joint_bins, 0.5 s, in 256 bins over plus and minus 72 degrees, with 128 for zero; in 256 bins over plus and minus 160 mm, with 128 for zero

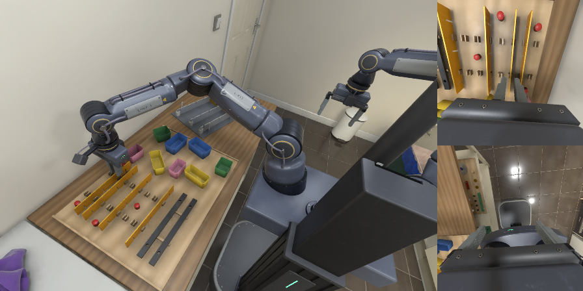R joints -43 25 12 100 -17 73 62, 303 52 284, 0 0 -100, 0 -100 0, 110. L joints 95 50 -66 64 62 80 27, -233 666 109, 0 0 -100, 3 100 0, 16. Torso joints 574. Base. Camera -503 248 695, 68 21 -70, 43 -89 15

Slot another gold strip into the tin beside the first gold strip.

128 128 128 128 128 128 128 255 129 128 128 127 128 128 129 37 128 128 128 128
